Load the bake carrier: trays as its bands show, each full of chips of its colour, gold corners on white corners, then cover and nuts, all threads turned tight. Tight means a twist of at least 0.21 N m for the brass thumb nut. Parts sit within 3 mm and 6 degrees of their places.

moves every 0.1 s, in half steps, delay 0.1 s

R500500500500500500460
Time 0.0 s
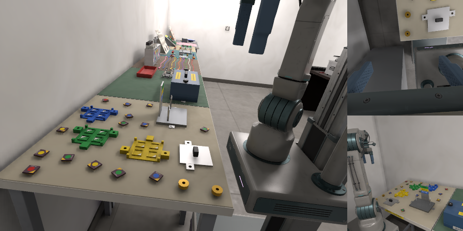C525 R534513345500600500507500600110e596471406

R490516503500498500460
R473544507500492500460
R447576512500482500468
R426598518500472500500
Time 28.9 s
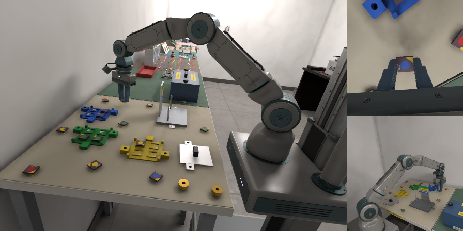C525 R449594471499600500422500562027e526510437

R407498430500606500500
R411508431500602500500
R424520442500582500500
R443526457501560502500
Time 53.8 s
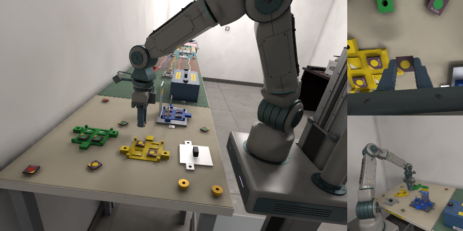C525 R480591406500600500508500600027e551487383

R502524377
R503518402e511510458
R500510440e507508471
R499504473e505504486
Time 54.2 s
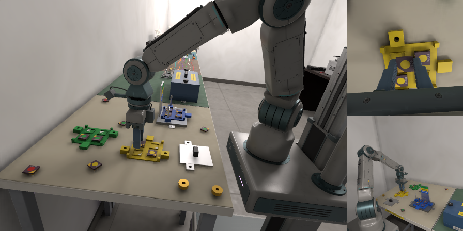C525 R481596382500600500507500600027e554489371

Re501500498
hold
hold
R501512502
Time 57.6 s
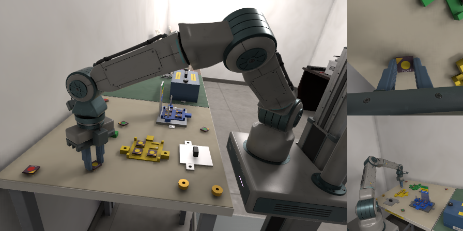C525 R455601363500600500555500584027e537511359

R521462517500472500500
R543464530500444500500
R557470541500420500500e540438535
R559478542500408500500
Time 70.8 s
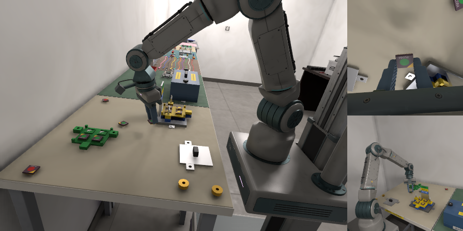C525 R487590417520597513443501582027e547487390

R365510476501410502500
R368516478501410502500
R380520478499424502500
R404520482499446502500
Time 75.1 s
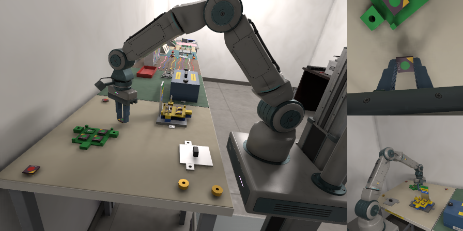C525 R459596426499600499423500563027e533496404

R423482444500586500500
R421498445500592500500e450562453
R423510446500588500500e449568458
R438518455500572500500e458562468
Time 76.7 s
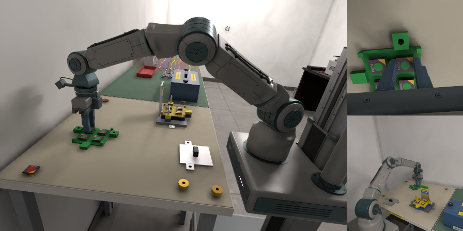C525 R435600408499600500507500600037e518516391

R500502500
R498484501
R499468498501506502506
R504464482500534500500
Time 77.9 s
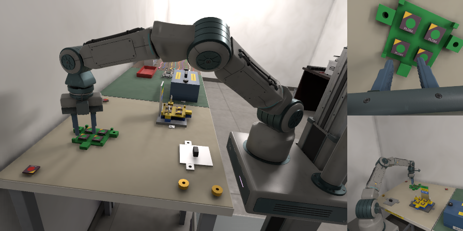C525 R438595391500600500595500530038e522517376

R504518470500562500500
R504514484500534500500
hold
hold
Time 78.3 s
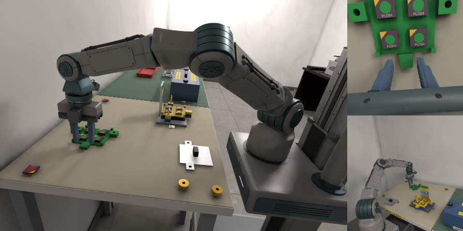C525 R439598385500600500600500493038e523519370

R500500500
hold
R500508500
R502524499
R502530499
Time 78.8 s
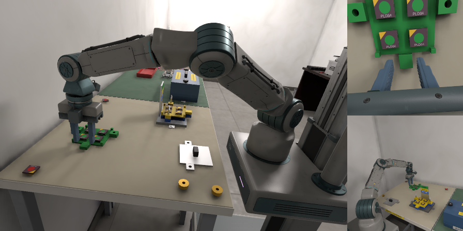C525 R439598385500600500600500494038e524519370

R501522498
R500510500500500500477
hold
hold
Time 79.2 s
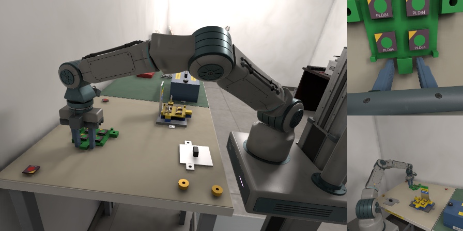C525 R440603385500600500600500494023e523521369

hold
R500492500
R500476500
R518462506
R553458513500498500500
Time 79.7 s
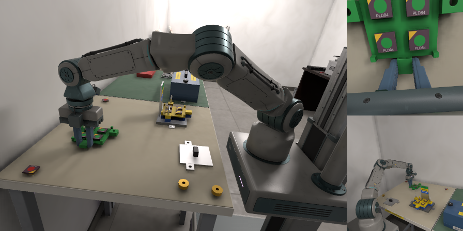C525 R440599385500600500600500494023e524518369

R588458518500490500500
R607458521502478499500e580414489
R613458526502464499500e585414500
R613462528501454498500
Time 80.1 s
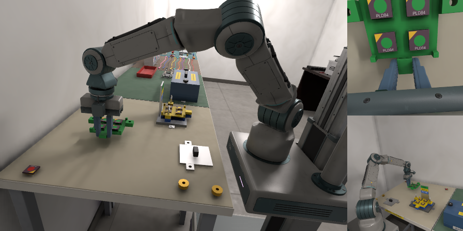C525 R459591390499600500600501507023e539502368

R614464531501448498500
R615466533501448498500
R614470538501448498500
R612472540499446498500
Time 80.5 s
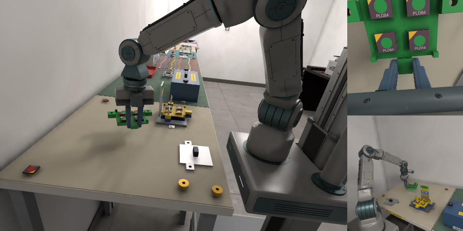C525 R482584397500600500591500541023e557485377

R611474545500446500500
R609476551500446500500
R607480558502448499500
R600484564501446498500
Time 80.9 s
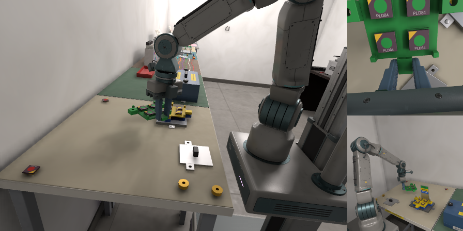C525 R503580407499600500570501571023e577474395

R594486574502446499500
R587490584500448500500
R575496596500448500500e578502605
R559502604502448499500e559508580
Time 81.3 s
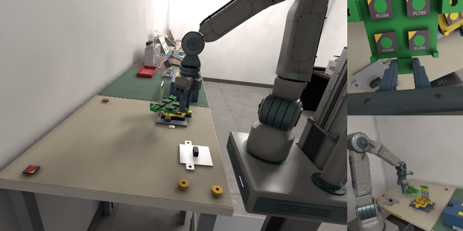C525 R521578424499600499540501592023e595472418

R540506609502450499500e532506549
R524510612502458499500e498502517
R509510603502468499500e473500501
R496510586502480501500
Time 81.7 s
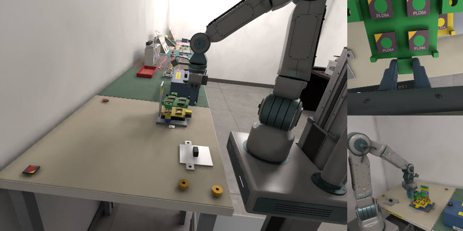C525 R526580445500600499511501599023e596472424

R492506562502490501500
R492504533e492506523
R497500511
hold
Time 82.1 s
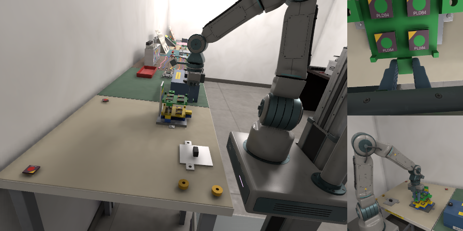C525 R525581454500600500506500600023e595473429

hold
R501500502
R501502502
hold
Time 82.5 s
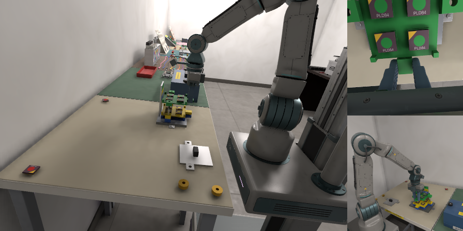C525 R525581454500600500507500600023e594473428

R501504502
R500508500
R500514500
R499516498
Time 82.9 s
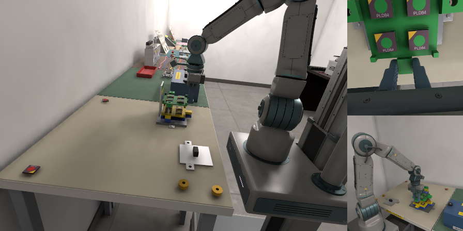C525 R525583454500600500507500600023e594474430

R499516498
R499510498
hold
hold
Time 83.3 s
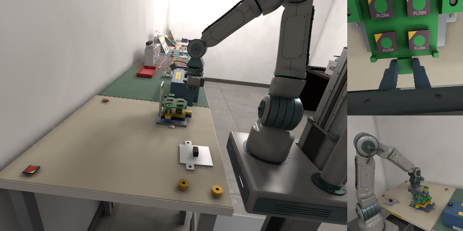C525 R526585454500600500507500600023e594474433

hold
R498502501
R499506502
R499508502
R500508500
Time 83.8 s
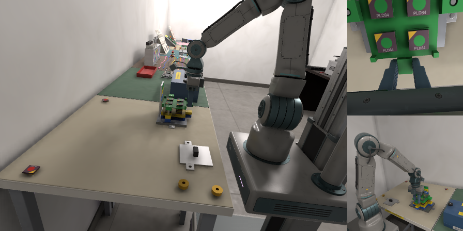C525 R525586454500600500507500600023e593475434

R499506498
hold
hold
hold
R500494500
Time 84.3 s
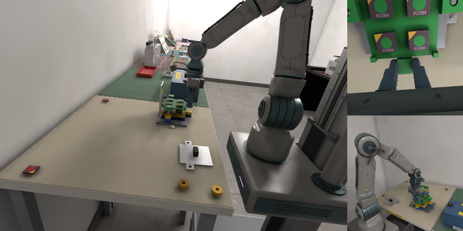C525 R525587454499600500507500600023e594475434

R500488500499500496500
hold
R500494500
hold
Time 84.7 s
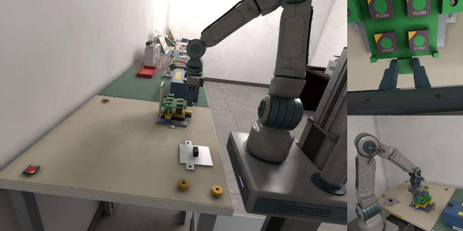C525 R525585454501600500507500600023e593475434

hold
hold
R500504500
R502506499
R502510499
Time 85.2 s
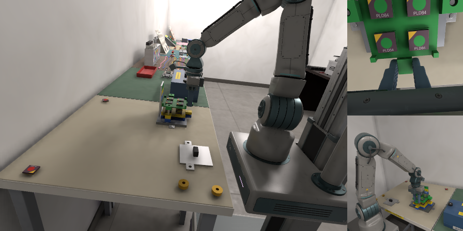C525 R525586454501600500507500600023e593475434

R500508500
R498506499
hold
R500500500
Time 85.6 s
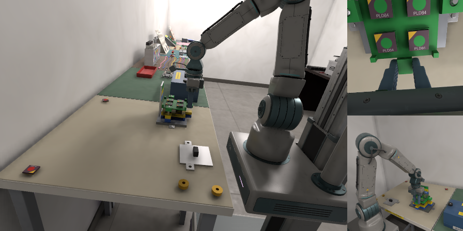C525 R525587454501600500507500600023e593475436

hold
hold
R500514500
R500526500499500498500
R500526500
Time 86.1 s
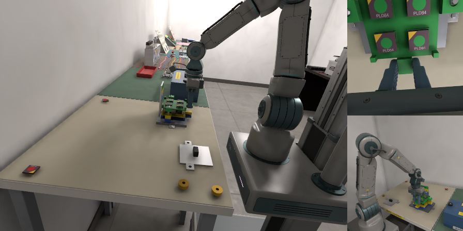C525 R525589454501600500507500600023e592476438

R500514500500500500511
R499504498
hold
hold
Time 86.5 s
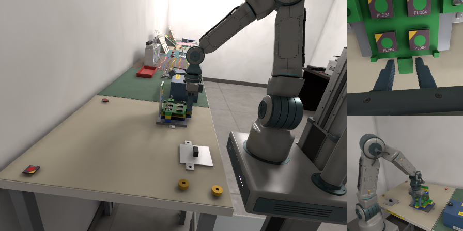C525 R525592454501600500507500600034e591477440

hold
hold
R500482500
R502466499500500500511
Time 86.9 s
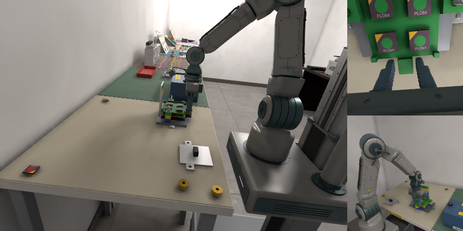C525 R525591454501600500507500600034e592477439

R508464492
R516474481e504480429
R523478477e490476393
R524480475e461480347
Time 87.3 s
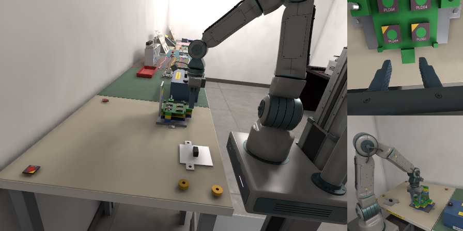C525 R528585451501600500507500600045e593473425

R524484475e444492337
R519486456500498500500e449508334
R512484414501494502500e480520332
R506492376501492502500
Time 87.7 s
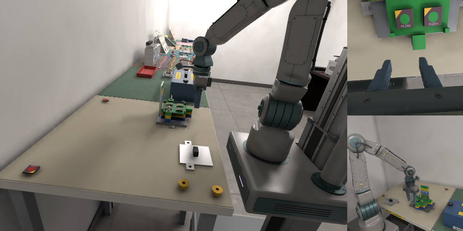C525 R532582444501600500506500600045e585472400

R496504360501494502500
R488518362
R483526366e539522438
R481534366498500501500e535516460
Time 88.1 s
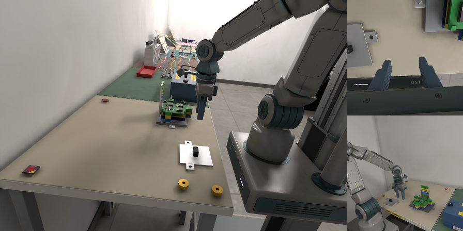C525 R531583417500600501502499600045e589479371

R479540369
R480542381
R485538405
R492528438
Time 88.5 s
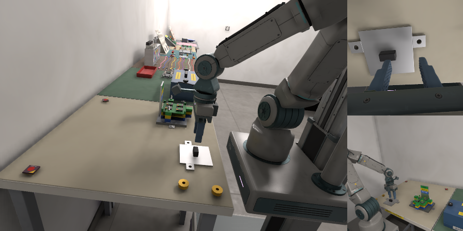C525 R528591392500600501502499600045e594483362

R496514470
hold
hold
hold
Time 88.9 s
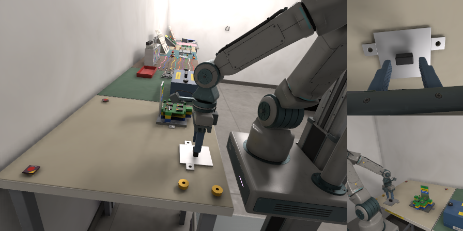C525 R527594386500600500502500600045e594484359

R500518500
R499536498
R499534498500498500500
R500520500500498500478
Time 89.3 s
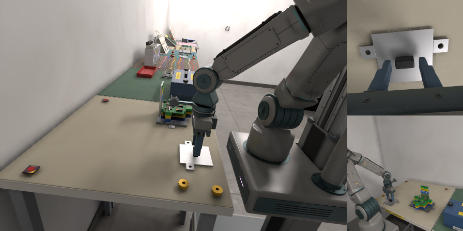C525 R527598386500600500502500600045e591484360

hold
R500502500
hold
R498500501
R498488501
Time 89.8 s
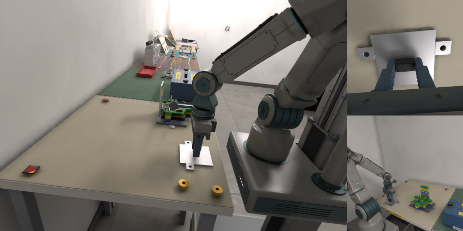C525 R527600386500600500501500600031e589484360

R500472506
R505448534e530492513
R508430568500502500500
R501426603500504500500
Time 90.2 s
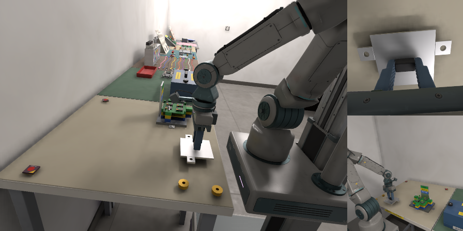C525 R528591392499600500501500600031e594482363

R494432624
R482444635500504500500
R475454639
R469466639502504499500
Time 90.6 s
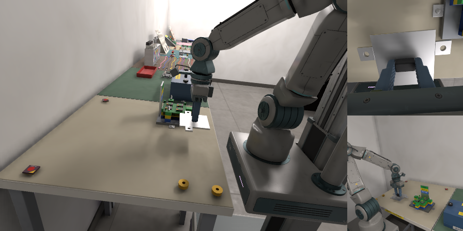C525 R525580414499600499504501600031e591479371

R465476634e458470629
R465486609e474476627
R470492581e472492582
R472498559501502502500e451508519
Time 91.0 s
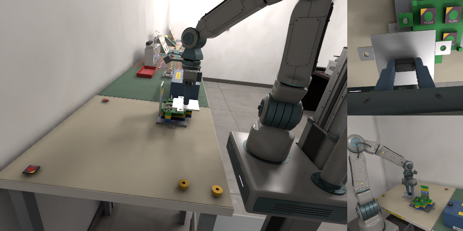C525 R518576440500600500505500600031e581473397

R475500552e432518485
R474504557502502499500e420524480
R468510558e417528491
R466514552e422528504
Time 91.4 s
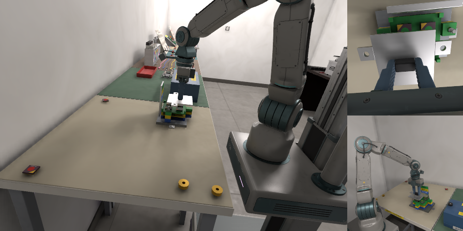C525 R512577450500600500506500600031e566477394

R476512533
hold
R500498500
hold
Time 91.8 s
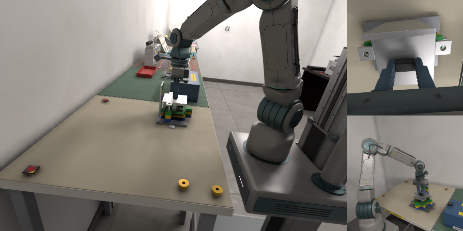C525 R509578455500600501506500600031e560480395

hold
R500502500
R499504498498500501500
R499508498
